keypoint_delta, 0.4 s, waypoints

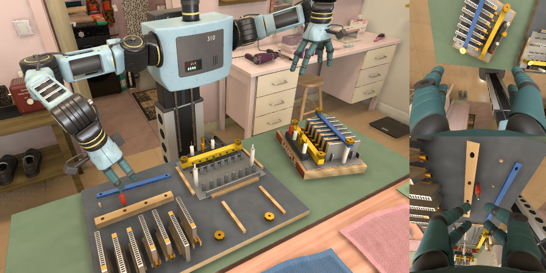R -226 477 530, 24 96 17, -60 0 80, 22, tips 19 -19 131, 19 19 131, -19 19 131, -19 -19 131. L 342 315 874, 0 100 0, -85 0 -53, 112, tips 19 66 131, 19 -66 131, -19 -66 131, -19 66 131. Base. Camera 607, -2 56 83, 100 3 0

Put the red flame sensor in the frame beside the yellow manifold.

R500548500497499504502499497t500500500i500500500m500500500r500500499 L500500500500500500500500500
